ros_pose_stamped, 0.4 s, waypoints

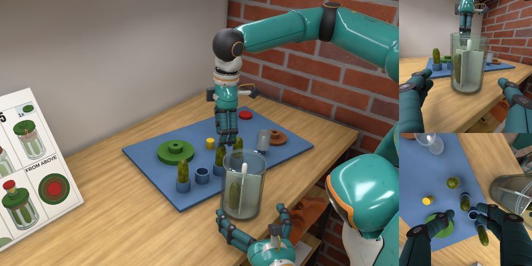R 434 -277 133, 0 0 -100, -49 87 0, 40, tips 0 -29 146, 12 28 147, -12 28 147. L 318 -95 62, 51 -86 -3, -86 -51 1, 122, tips 0 70 145, 12 -69 147, -12 -69 147. Base. Camera 265 471 609, 25 -81 -53, -95 -31 2
right_pose: {position: {x: 0.4342, y: -0.2767, z: 0.1331}, orientation: {x: -0.254, y: 0.967, z: 0.001, w: 0.001}}
right_gripper: {position: 0.0402}
right_thumb: {thumb_x: 0.0000, thumb_y: -0.0292, thumb_z: 0.1461}
right_index: {index_x: 0.0115, index_y: 0.0282, index_z: 0.1469}
right_middle: {middle_x: -0.0115, middle_y: 0.0280, middle_z: 0.1465}
left_pose: {position: {x: 0.3185, y: -0.0953, z: 0.0624}, orientation: {x: 0.624, y: -0.352, z: 0.605, w: 0.349}}
left_gripper: {position: 0.1217}
left_thumb: {thumb_x: 0.0000, thumb_y: 0.0698, thumb_z: 0.1454}
left_index: {index_x: 0.0115, index_y: -0.0692, index_z: 0.1468}
left_middle: {middle_x: -0.0115, middle_y: -0.0687, middle_z: 0.1466}
base: {forward: 0.0000, left: 0.0000, turn_left: 0.000}

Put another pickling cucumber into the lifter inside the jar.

right_pose: {position: {x: 0.4346, y: -0.2765, z: 0.0897}, orientation: {x: -0.255, y: 0.967, z: 0.001, w: 0.001}}
right_gripper: {position: 0.0403}
right_thumb: {thumb_x: 0.0000, thumb_y: -0.0293, thumb_z: 0.1460}
right_index: {index_x: 0.0115, index_y: 0.0285, index_z: 0.1469}
right_middle: {middle_x: -0.0115, middle_y: 0.0283, middle_z: 0.1469}
left_pose: {position: {x: 0.3184, y: -0.0953, z: 0.0623}, orientation: {x: 0.624, y: -0.352, z: 0.605, w: 0.349}}
left_gripper: {position: 0.1216}
left_index: {index_x: 0.0115, index_y: -0.0690, index_z: 0.1469}
left_middle: {middle_x: -0.0115, middle_y: -0.0688, middle_z: 0.1465}
base: {forward: 0.0000, left: -0.0001, turn_left: 0.000}
